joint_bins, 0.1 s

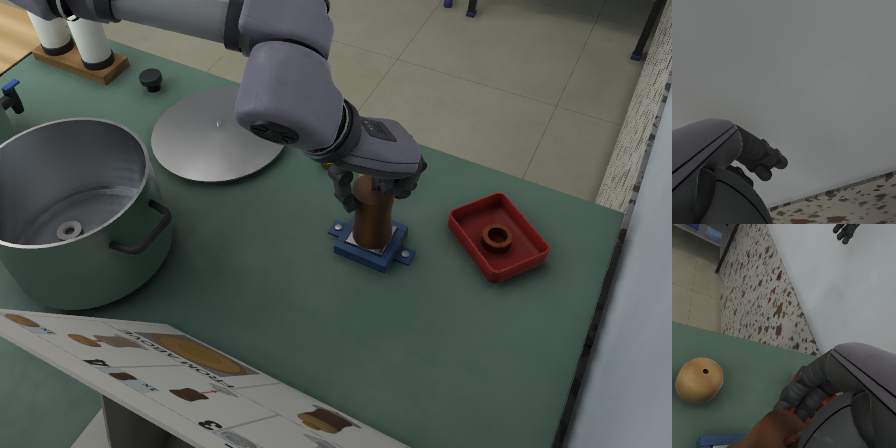R joints -12 18 91 45 -50 -48, 371 -320 98, 0 0 -100, 81 58 0, 45, tips 15 16 124, 23 76 125, 5 76 125, -12 43 56, -28 39 51. L joints 35 -17 46 157 46 -164, 637 -18 204, 0 0 -100, -100 0 0, 96, tips 15 12 123, 26 -105 124, 5 -106 125, -16 -106 122, -40 -102 103. Torso joints 693. Base. Camera 411 -810 644, -11 62 -78, 99 15 -2

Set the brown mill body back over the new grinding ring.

127 129 131 127 127 130 121 128 128 128 128 128 128 128 128 128 128 128 128 128 128 128 128 128 128 128 128 128 255 128 128 128 128 128 128 128 128 128 128 128 128 128 128 128 128 128 128 128
